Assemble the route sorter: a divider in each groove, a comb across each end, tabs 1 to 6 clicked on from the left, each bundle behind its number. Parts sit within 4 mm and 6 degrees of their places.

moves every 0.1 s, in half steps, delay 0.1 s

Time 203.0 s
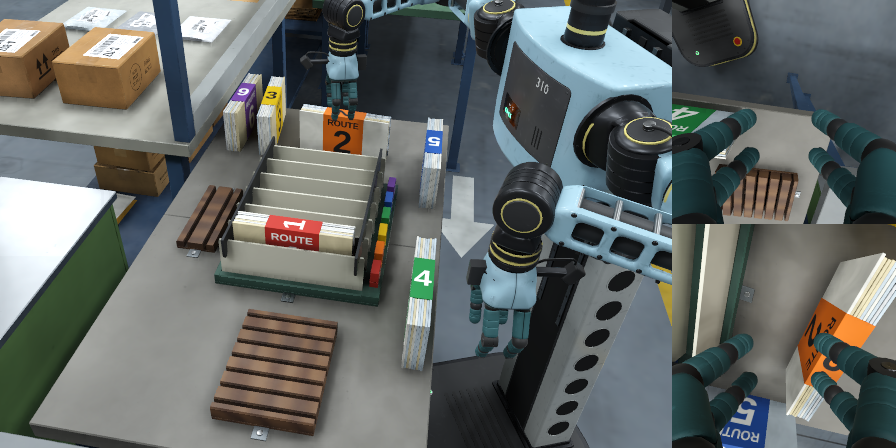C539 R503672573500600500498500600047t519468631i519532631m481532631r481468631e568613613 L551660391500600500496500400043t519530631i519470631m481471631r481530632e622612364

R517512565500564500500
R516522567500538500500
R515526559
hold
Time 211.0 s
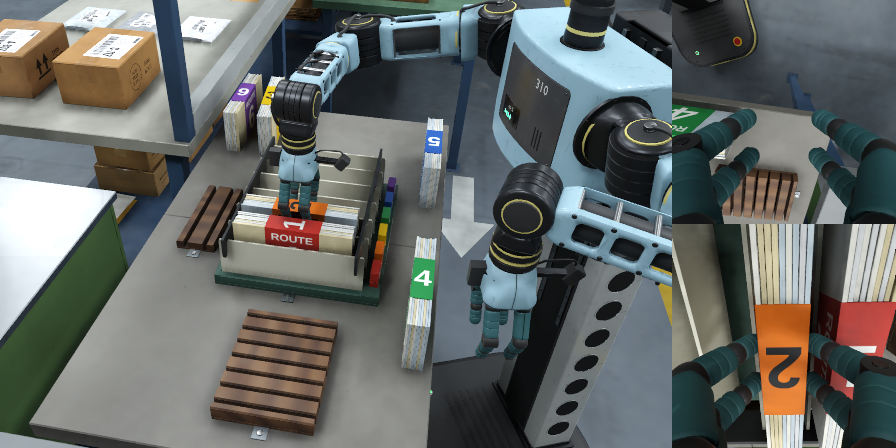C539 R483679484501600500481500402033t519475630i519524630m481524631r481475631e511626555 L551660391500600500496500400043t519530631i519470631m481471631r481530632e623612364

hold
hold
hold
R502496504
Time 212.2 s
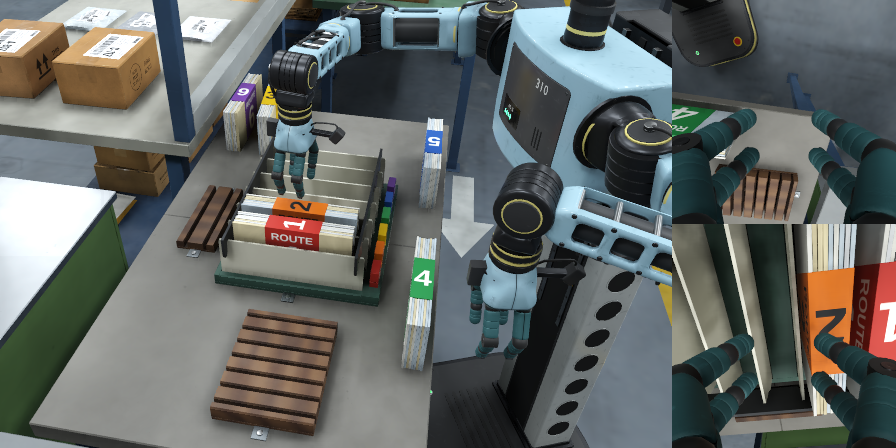C539 R480671500500600500466500406047t519469631i519532631m481532631r481469631e514623568 L551660391500600500496500400043t519530631i519470631m481471631r481530632e623612364

R479498627500548500500
R479500635502548500500
R479500641502548500500
R476498643502550498500
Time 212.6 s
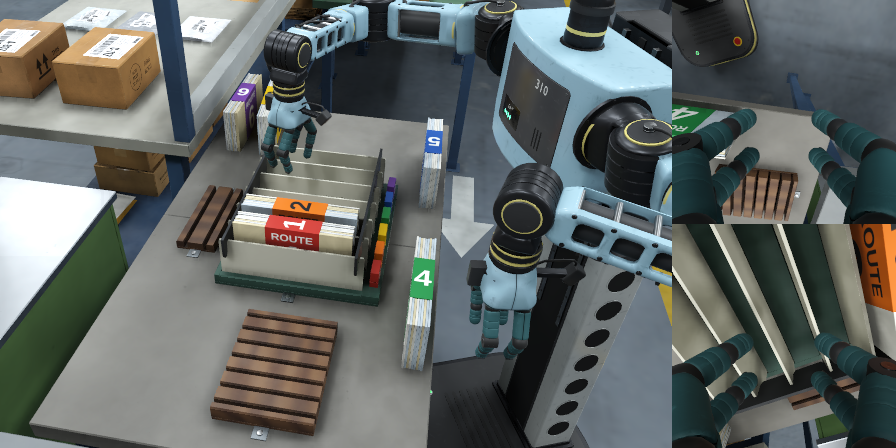C539 R476671522500600500440500420048t519468631i519532631m481532631r481469631e522623583 L551660391500600500496500400043t519530631i519470631m481471631r481530632e623612364

R476498643500550498500
R476498643500548500500e549484559
R476500643502548500500
R476500643502548500500
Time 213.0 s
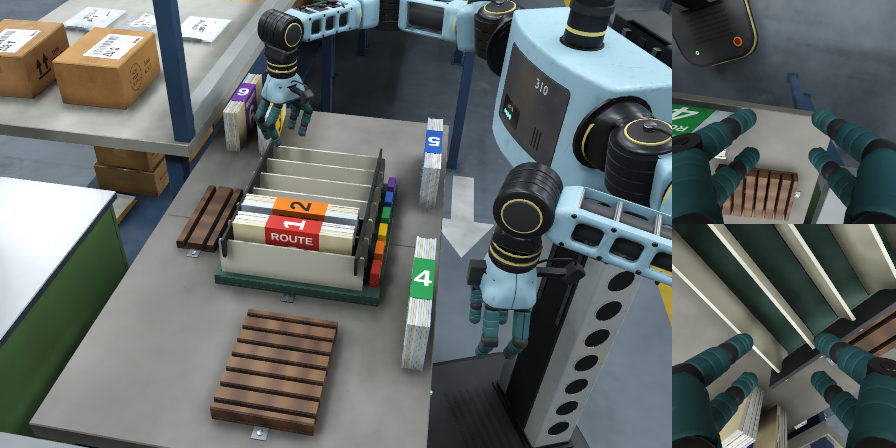C539 R471671546500600499420500440048t519468631i519532631m481532631r481469631e531621595 L551660391500600500496500400043t519530631i519470631m481471631r481530632e623612364

R477500641502548500500
R477498641502548500500
R477498641502550500500
R477498641502550500500
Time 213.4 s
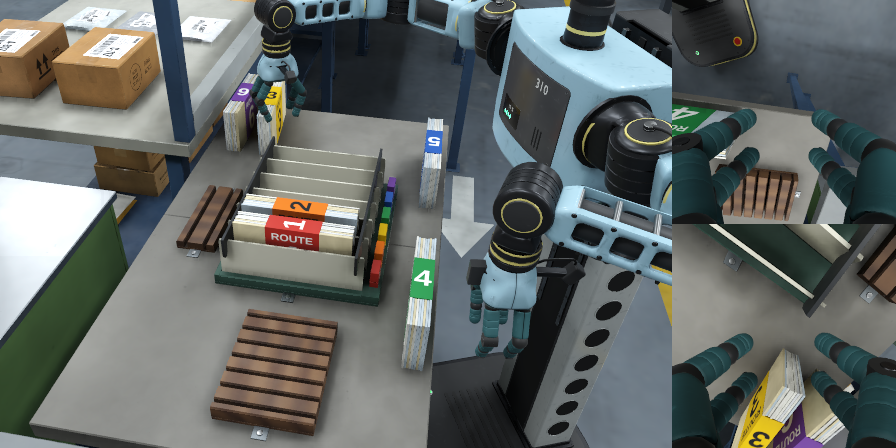C539 R467671571501600499406501466048t519468631i519532631m481532631r481469631e537620600 L551660391500600500496500400043t519530631i519470631m481471631r481530632e623612364

R479500635502550502500
R479502627502548502500
R482504611502548502500
R485508599502546500500
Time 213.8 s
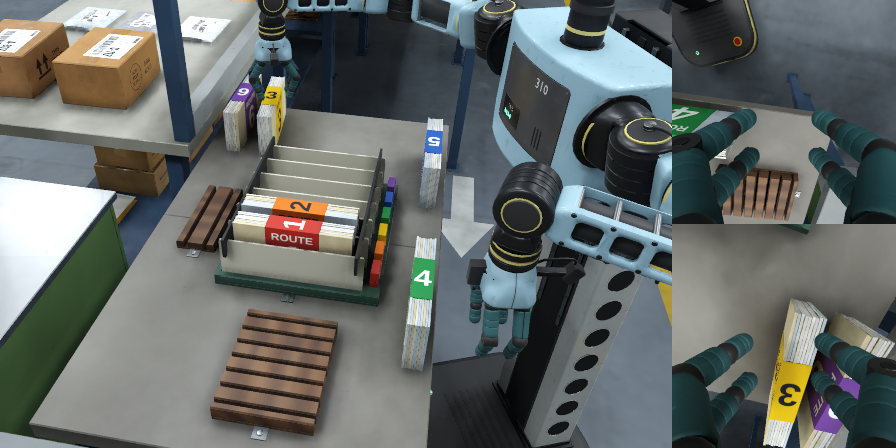C539 R463671593501600499400500494048t519468631i519532631m481532631r481469631e539620601 L551660391500600500496500400043t519530631i519470631m481471631r481530632e623612364

R485520587502534500500
R488528577
R491524554
hold
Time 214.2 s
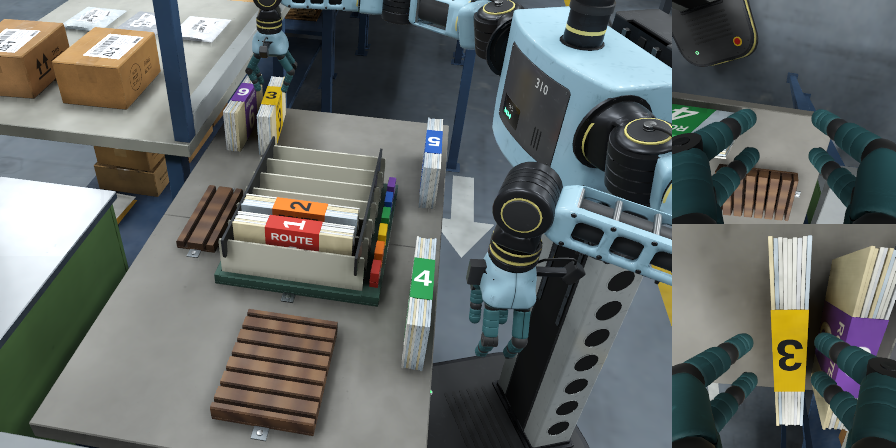C539 R460675607501600499400501510048t519468631i519532631m481532631r481469631e536621599 L551660392500600500496500400043t519530631i519470631m481471631r481530632e623612364

hold
hold
hold
hold
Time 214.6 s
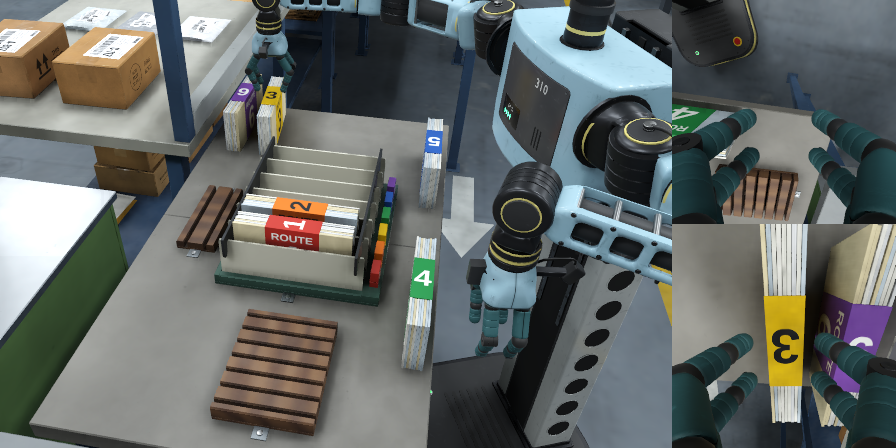C539 R460676608501600500400501509048t519468631i519532631m481532631r481469631e536621599 L551660391500600500496500400043t519530631i519470631m481471631r481530632e623612364

hold
hold
R502498498
R502498496
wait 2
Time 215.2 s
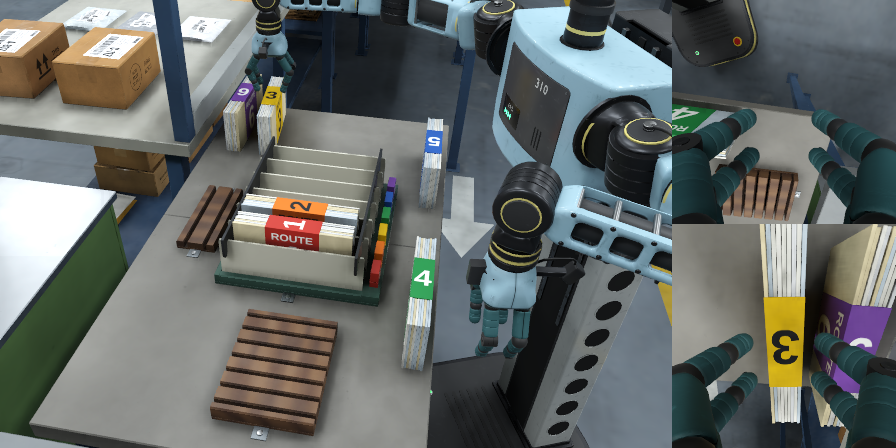C539 R460676607500600500400500509048t519468631i519532631m481532631r481469631e536621599 L551660391500600500496500400043t519530631i519470631m481471631r481530632e623612364

hold
R502514500
R502528502502500502500
R502544502
R502550500e496510498
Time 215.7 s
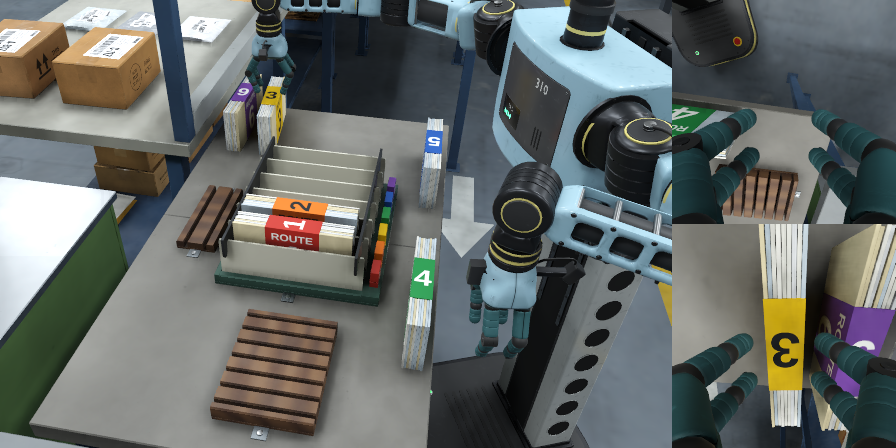C539 R460679607500600500400500509048t519468631i519532631m481532631r481469631e536622599 L551660391500600500496500400043t519530631i519470631m481471631r481530632e623612364

R502538500e496502498
Re496502498
hold
Rt500505500i500495500m500495500r500505501
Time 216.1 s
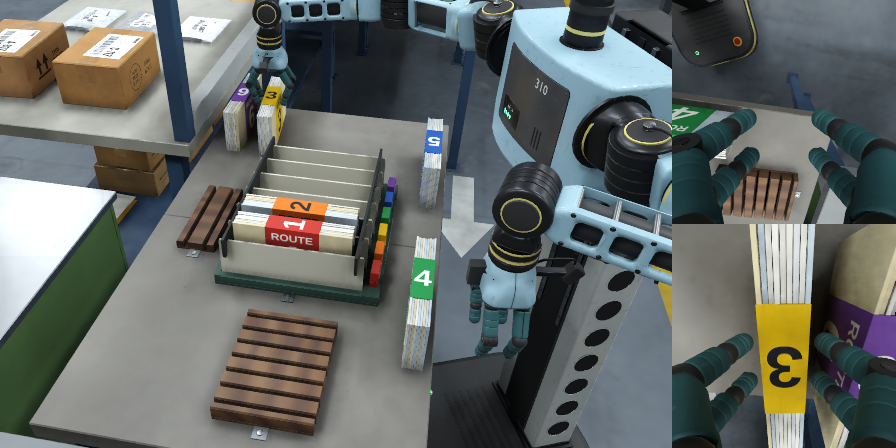C539 R460685608500600501400500509048t519468631i519532631m481532631r481469631e536623599 L551660391500600500496500400043t519530631i519470631m481471631r481530632e623612364

hold
Rt500505500i500495500m500495500r500505500
Rt500506500i500494500m500494500r500505500
Rt500502499i500498499m500498499r500502499
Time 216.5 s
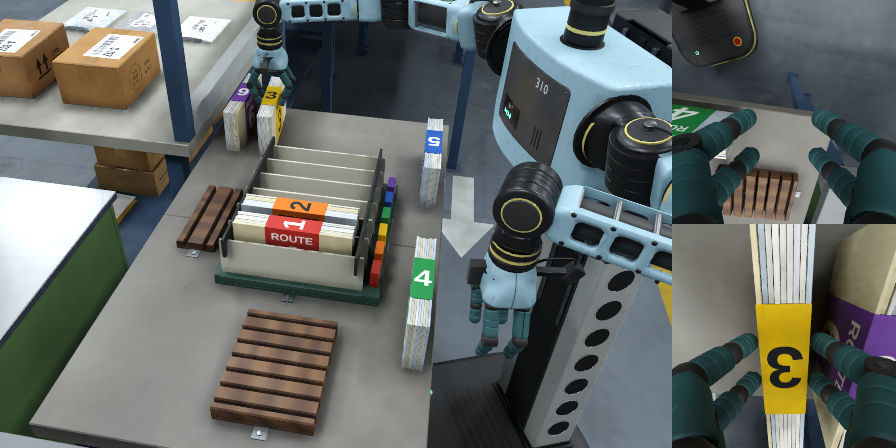C539 R460685608500600501400500509039t519473631i519528631m481527631r481473631e536623599 L551660391500600500496500400043t519530631i519470631m481471631r481530632e623612364

Rt500508498i500488497m500488497r500512497
Rt500513495i500480493m500480493r500521493
Rt500515495i500477492m500476492r500523492
R502496498t500515495r500523492
R502490498t500513496m500478492r500521492
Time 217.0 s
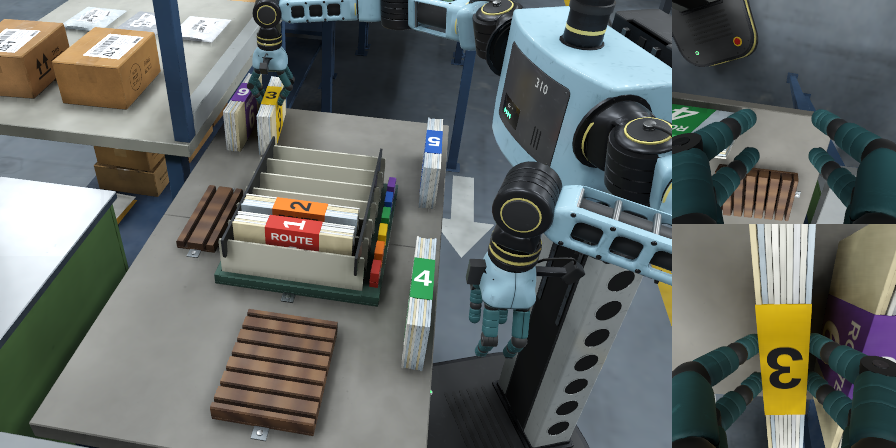C539 R460685608500600501400500509030t519477630i519524630m481524631r481477631e536623599 L551660392500600500496500400043t519530631i519470631m481471631r481530632e623612364

R502478498i500479493m500479493r500521493
R504448496i500480493r500520493
R504418492
R507388482t500512497i500481494m500480494
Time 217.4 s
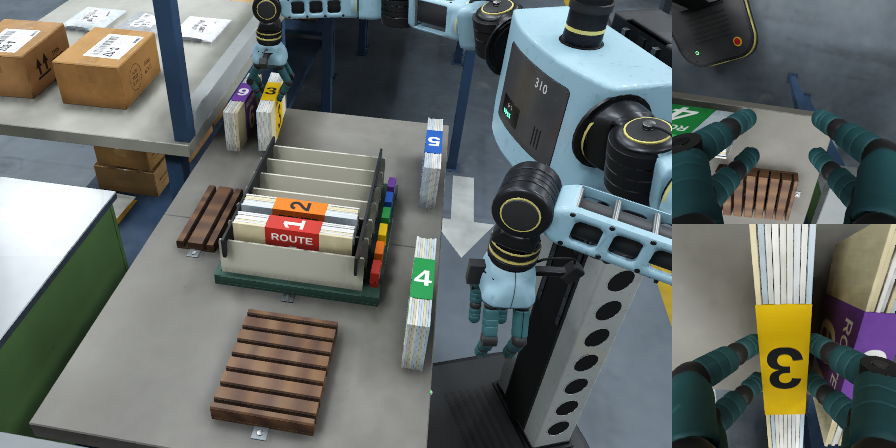C539 R460678607500600501400499509030t519477630i519524630m481524631r481477631e537621600 L551660392500600500496500400043t519530631i519470631m481471631r481530632e623612364

R510378468500498500500r500519494
R515384453500492500500
R517402441500482498500t500511497m500481494
R520424427500470498500i500483494m500482494r500518494
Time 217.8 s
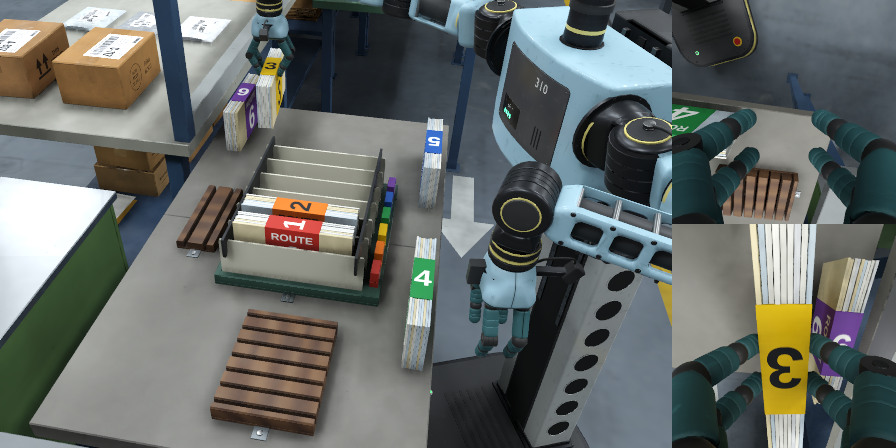C539 R461659601499600501400499505031t519477630i519524631m481524631r481477631e538617601 L551660392500600500496500400043t519530631i519470631m481471631r481530632e623612364

R520442417498460498500t500510498i500484495m500483495r500517495
R523458407498456498500t500509498m500484495r500516495e498488500 Le498502500
R525472397498454498500i500485496
R528484387500452500500i500486496m500485495r500515495
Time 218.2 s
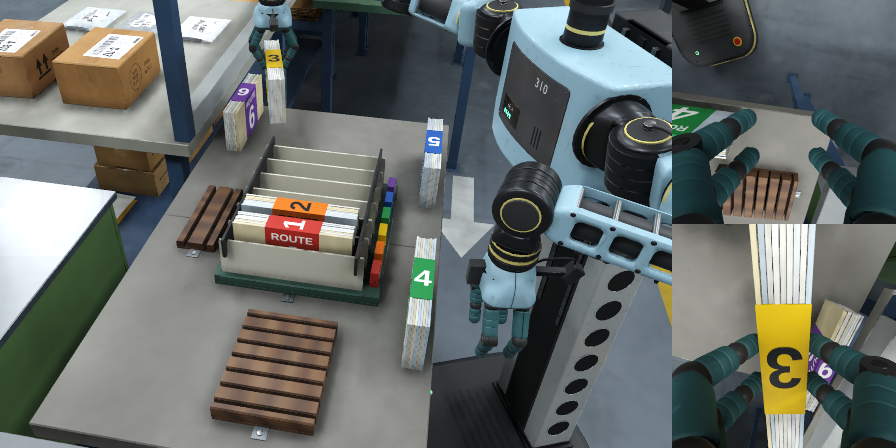C539 R465652586500600501402500481031t519477631i519524631m481524631r481477631e538615601 L551660392500600500496500400043t519530631i519470631m481471631r481530632e623612364

R530492379500452500500t500508498m500486496r500514496
R531496377498452500500i500487496
R531498375498452498500m500487496r500513496
R531498375498452498500t500507498
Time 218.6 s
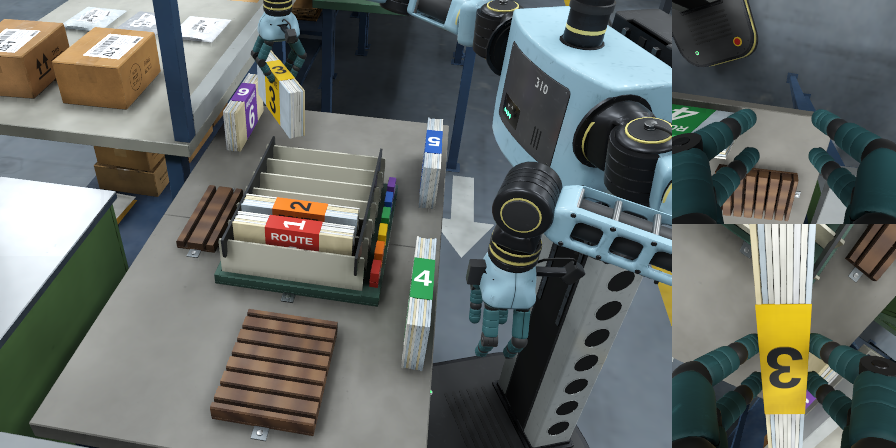C539 R469651566499600501411500455031t519477631i519524631m481524631r481477631e536615599 L551660391500600500496500400043t519530631i519470631m481471631r481530632e623612364

R533498376498452498500i500488497e466498470 Le498502500
R533498376498452498500
R533498378498452500500
R531498375498452500500
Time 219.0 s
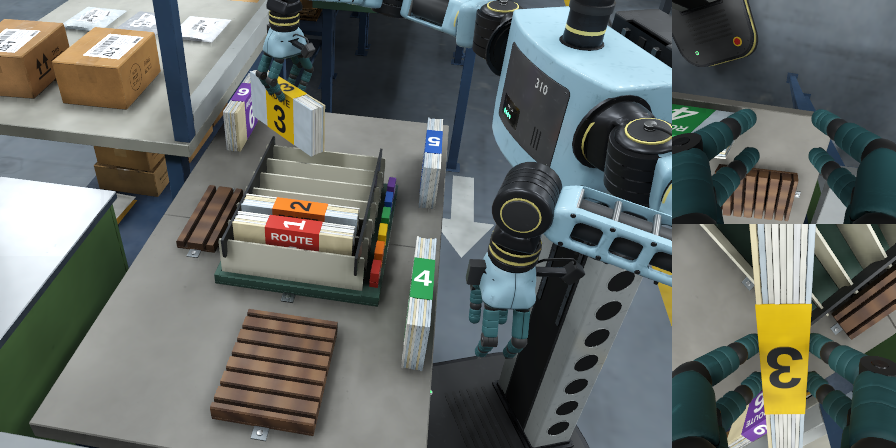C539 R474651545500600501427500432031t519477631i519524631m481524631r481477631e530615594 L551660391500600500496500400043t519530631i519470631m481471631r481530632e623612364

R531498375498452500500
R531498377500452498500
R530498381500452498500e451498435
R530498389500454500500e457498436
